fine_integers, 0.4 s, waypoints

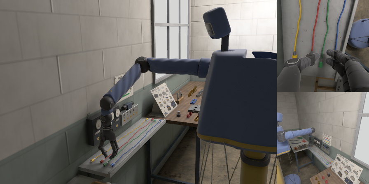R 736 181 52, 0 0 -100, -100 -7 0, 20, tips 0 -22 176, 15 20 178, -15 21 178. Base. Camera -99 1441 841, 42 -88 -24, -91 -42 -4
73577,18113,5177,-22997,21395,31,2005,0,-2205,17630,1517,2049,17782,-1517,2051,17782,0,0,0

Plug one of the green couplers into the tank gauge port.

73619,18193,3812,-22968,21383,-94,2006,0,-2213,17603,1517,2094,17763,-1517,2094,17763,-4,7,3
